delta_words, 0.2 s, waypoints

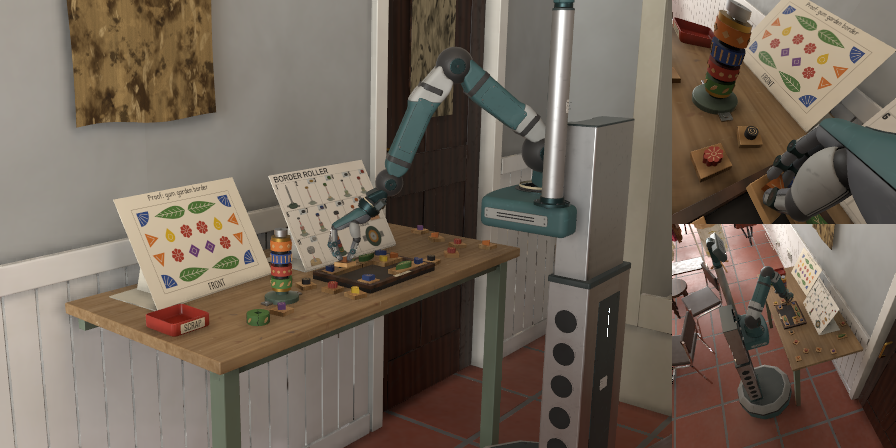R 23 599 2201, -4 98 -20, -98 0 21, 10, tips 15 32 124, 24 55 125, 7 59 125. Base. Camera 674, 0 23 97, 100 0 0

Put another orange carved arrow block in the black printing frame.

R left 2 tipaway 0 close 10t500505499i500498499m500497499 B500500500
